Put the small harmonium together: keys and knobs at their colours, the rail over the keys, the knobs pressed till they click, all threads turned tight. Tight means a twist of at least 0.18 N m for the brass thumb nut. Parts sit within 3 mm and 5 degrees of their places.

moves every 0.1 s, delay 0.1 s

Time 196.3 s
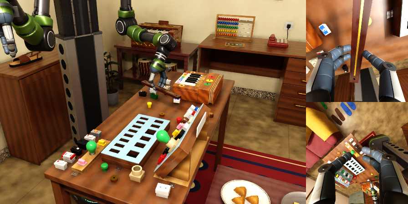C527 R385558465500600500447500585024t500479645i512520647m488520647e380566537 L509641583499600499431499427025t500521645i512479647m488479646e461576658

L549496536500458499500
L549496535500458499500
L549495535500457499500
L549495536501457499500
L550495536501457499500
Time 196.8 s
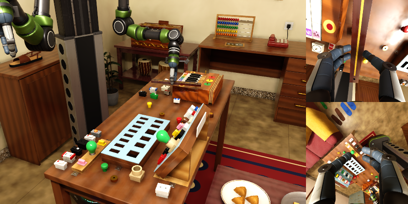C527 R385558465500600500447500585024t500479645i512520647m488520647e380566537 L530639598499600499488499401025t500521645i512479647m488479646e457576658

L550495536501458499500
L550495535501458499500
L549495535501458499500
L550495536501457499500
L549496536501457499500
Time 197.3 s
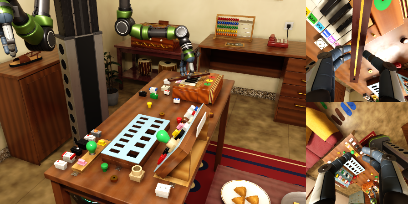C527 R385558465500600500447500585024t500479645i512520647m488520647e380566537 L551637613499600500550500413025t500521645i512479647m488479646e460576655

L548498534501459499500
L543501531501463499500
L531508522501474499500
L518515513501485499500
L507514505
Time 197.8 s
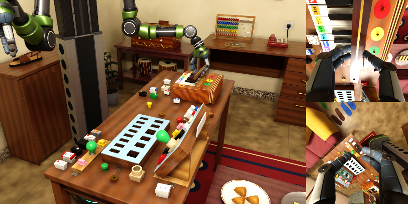C527 R386558465500600500447500585024t500479645i512520647m488520647e380566537 L570637627499600500589500455025t500521645i512479647m488479646e470576652

L503508502
L500503501
hold
Lt500489497m500511497
hold
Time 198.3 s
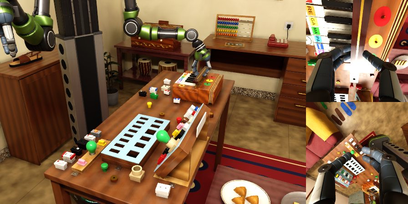C527 R385558465500600500447500585024t500479645i512520647m488520647e380566537 L572641628500600500591500459025t500521645i512479647m488479646e472576652

hold
hold
hold
L501499504
L502499507499500500500
hold
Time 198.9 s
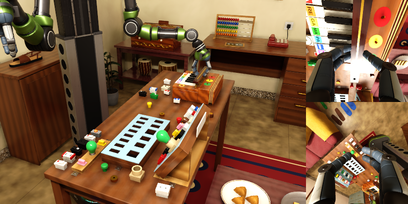C527 R386558465500600500447499585024t500479645i512520647m488520647e380566537 L572641628500600500591500459025t500522645i512480646m488480646e472576652

L501499505
hold
hold
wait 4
L499502501
L499504500
